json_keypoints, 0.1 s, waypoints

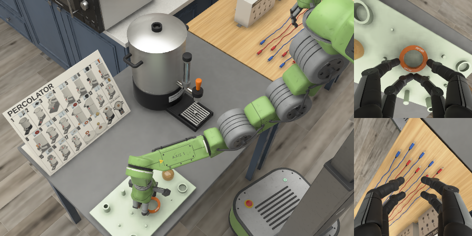R 495 -297 211, 0 0 -100, 57 82 0, 34, tips 19 -25 147, 18 25 146, -18 25 146, -18 -25 146. L 204 674 43, 0 0 -100, -65 76 0, 54, tips 18 35 147, 18 -35 147, -18 -4 147, -18 8 147. Base. Camera -290 873 1256, 49 -33 -81, -54 -84 1
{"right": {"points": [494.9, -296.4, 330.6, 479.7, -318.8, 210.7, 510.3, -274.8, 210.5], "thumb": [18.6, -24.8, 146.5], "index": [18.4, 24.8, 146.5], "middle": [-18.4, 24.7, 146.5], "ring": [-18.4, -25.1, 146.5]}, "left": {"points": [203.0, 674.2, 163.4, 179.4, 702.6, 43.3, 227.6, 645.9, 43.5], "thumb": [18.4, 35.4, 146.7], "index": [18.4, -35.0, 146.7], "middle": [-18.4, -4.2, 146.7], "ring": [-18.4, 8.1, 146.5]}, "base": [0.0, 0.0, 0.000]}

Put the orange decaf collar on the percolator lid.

{"right": {"points": [494.7, -297.3, 330.5, 479.5, -319.5, 210.5, 510.2, -275.3, 210.5], "thumb": [18.6, -24.5, 146.6], "index": [18.4, 25.3, 146.9], "middle": [-18.4, 24.3, 147.0], "ring": [-18.4, -24.5, 146.5]}, "left": {"points": [211.0, 668.8, 185.4, 191.7, 692.0, 65.5, 229.8, 646.5, 65.2], "thumb": [18.4, 32.0, 146.3], "index": [18.4, -29.9, 146.2], "middle": [-18.4, 1.7, 144.3], "ring": [-18.4, 3.2, 144.6]}, "base": [-0.1, 0.0, -0.001]}
